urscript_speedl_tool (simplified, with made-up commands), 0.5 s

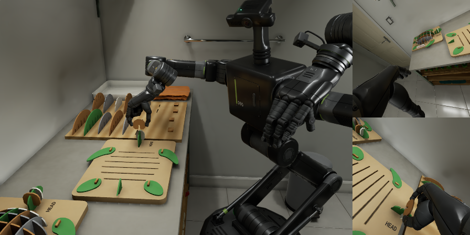R -152 450 1047, -2 100 0, -100 -2 5, 29, tips 15 15 124, 15 74 125, 7 44 65, -10 41 58, -21 41 53. L 231 254 541, 0 100 0, 90 0 43, 96, tips 15 12 123, 21 -106 124, 4 -106 125, -13 -107 122, -28 -104 102. Base. Camera 1362, 0 38 93, 100 1 0

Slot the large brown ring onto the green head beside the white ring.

right: speedl(in_tool([0.010, 0.000, 0.010, 0.00, 0.01, 0.05]), a=5)
right: rq_move(220)
right: set_thumb([0.000, 0.000, 0.000])
right: set_index([0.000, 0.000, 0.000])
right: set_middle([0.000, 0.000, 0.000])
right: set_ring([0.000, 0.000, 0.000])
right: set_little([0.000, 0.000, 0.000])
left: speedl(in_tool([0.002, 0.001, -0.001, 0.00, 0.00, 0.00]), a=5)
left: rq_move(0)
left: set_thumb([0.000, 0.000, 0.000])
left: set_index([0.000, 0.000, 0.000])
left: set_middle([0.000, 0.000, 0.000])
left: set_ring([0.000, 0.000, 0.000])
left: set_little([0.000, 0.000, 0.000])
set_base([0.000, 0.000, 0.000])
